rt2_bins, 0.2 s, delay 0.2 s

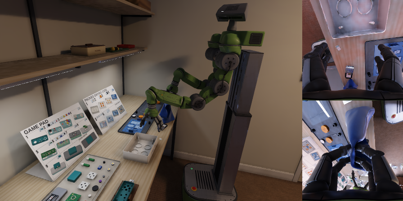R 435 -43 193, 31 13 -94, -87 43 -23, 1, tips 18 -7 145, 18 9 144, -18 8 144, -18 -8 145. L 531 258 103, 0 -1 -100, 96 -29 0, 125, tips 18 71 147, 18 -70 147, -18 -71 147, -18 71 147. Base. Camera 399 1378 730, 11 -93 -35, -99 -13 3

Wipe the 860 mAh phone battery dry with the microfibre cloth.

0 128 129 97 122 147 125 255 128 128 128 128 128 128 128 128 128 128 128 128 128 128 128 128 128 128 1 128 128 128 128 128 128 128 128 128 128 128 128 128 128 128
